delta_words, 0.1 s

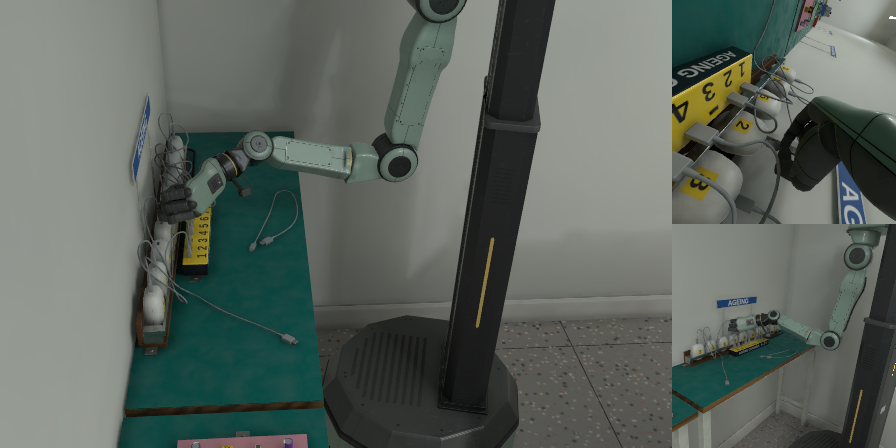R -360 980 1486, -95 30 -6, 6 -2 -100, 0, tips 22 47 129, 25 64 131, 9 54 76, -13 51 68. Base. Camera 1114, 2 56 83, 100 -4 0

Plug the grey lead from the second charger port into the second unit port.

R down 6 tipaway 0t502508495i502491494m500500500r500500500 B500500500
